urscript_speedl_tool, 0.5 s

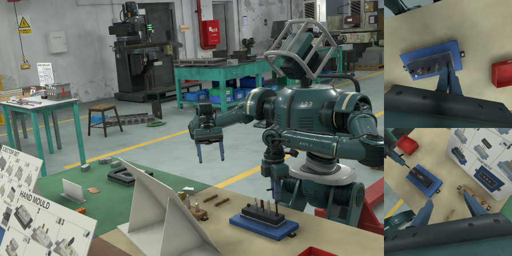R 34 494 1563, 4 79 -61, -100 1 -6, 74. L 237 572 1337, 0 100 0, 27 -1 -96, 5. Base. Camera 703, -2 23 97, 100 9 0

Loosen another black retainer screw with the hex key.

speedl(in_tool([0.000, 0.000, 0.000, 0.00, 0.00, 0.00]), a=5) # right
rq_move(83) # right
speedl(in_tool([0.000, 0.000, 0.002, 0.00, 0.00, -0.60]), a=5) # left
rq_move(255) # left
set_base([0.000, 0.000, 0.000])
